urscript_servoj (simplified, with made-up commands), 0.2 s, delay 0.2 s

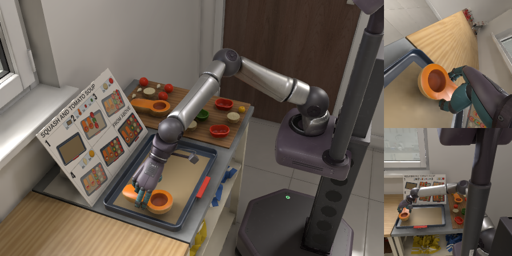R joints -14 67 68 72 -69 40 -11, 484 527 55, 26 -1 -97, 1 100 0, 53, tips 14 13 124, 24 83 125, 6 80 125, -10 43 56, -22 42 51. Torso joints 556. Base. Camera 33 1331 1080, 27 -73 -63, -93 -36 1
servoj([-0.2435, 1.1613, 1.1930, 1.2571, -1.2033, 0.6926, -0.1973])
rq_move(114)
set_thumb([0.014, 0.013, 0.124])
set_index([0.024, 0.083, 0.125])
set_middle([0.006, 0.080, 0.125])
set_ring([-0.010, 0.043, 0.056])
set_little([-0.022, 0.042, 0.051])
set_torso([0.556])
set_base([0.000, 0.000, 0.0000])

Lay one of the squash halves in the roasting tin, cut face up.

servoj([-0.2479, 1.1840, 1.1634, 1.2713, -1.2302, 0.6524, -0.1751])
rq_move(153)
set_thumb([0.016, 0.029, 0.122])
set_index([0.023, 0.074, 0.125])
set_middle([0.006, 0.071, 0.123])
set_ring([-0.010, 0.042, 0.056])
set_little([-0.021, 0.041, 0.051])
set_base([0.000, 0.000, 0.0001])
